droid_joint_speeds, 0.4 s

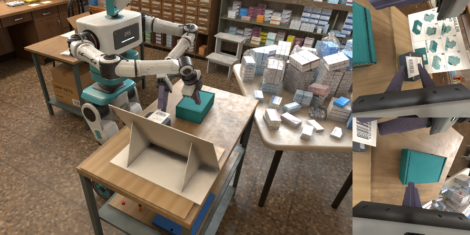R joints 91 23 -91 64 -70 69 32, 602 -46 129, 7 46 -89, -11 89 45, 0. L joints 86 19 -107 107 -149 29 -43, 464 -159 99, 37 -76 -54, 2 -58 82, 45. Torso joints 387. Base. Camera 1050 -1058 811, -40 71 -58, 86 51 3

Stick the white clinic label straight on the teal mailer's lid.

[-0.01, 0.00, 0.00, 0.00, 0.00, -0.01, 0.00, 1.00, -0.01, -0.04, 0.00, -0.05, 0.00, -0.01, -0.01, 0.65, 0.005, 0.000, 0.000, 0.000]
